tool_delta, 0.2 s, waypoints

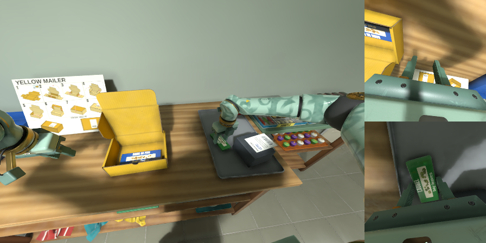R 197 491 398, 0 100 0, 93 0 37, 53. L -404 361 230, -5 94 33, -99 1 -15, 40. Base. Head -13 42. Camera 515, 0 68 74, 100 0 0

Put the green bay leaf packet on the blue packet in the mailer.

R500500501500500500498
